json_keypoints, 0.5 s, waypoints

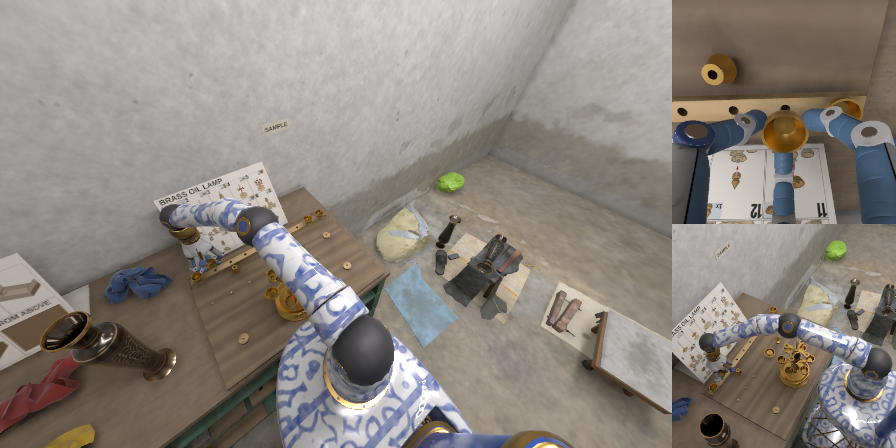R 659 205 85, 0 0 -100, 53 85 0, 34, tips 0 -25 147, 23 13 146, -21 12 146. Base. Camera 3 105 826, 53 -40 -75, -60 -80 0
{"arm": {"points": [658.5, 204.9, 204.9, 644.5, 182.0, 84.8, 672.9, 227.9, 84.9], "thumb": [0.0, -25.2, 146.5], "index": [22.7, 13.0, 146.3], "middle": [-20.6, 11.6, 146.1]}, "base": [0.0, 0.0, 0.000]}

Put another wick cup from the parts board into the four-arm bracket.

{"arm": {"points": [608.1, 151.0, 296.9, 597.8, 134.6, 176.9, 618.1, 167.4, 176.9], "thumb": [0.0, -16.7, 143.0], "index": [12.2, 6.5, 141.8], "middle": [-10.1, 6.1, 141.6]}}
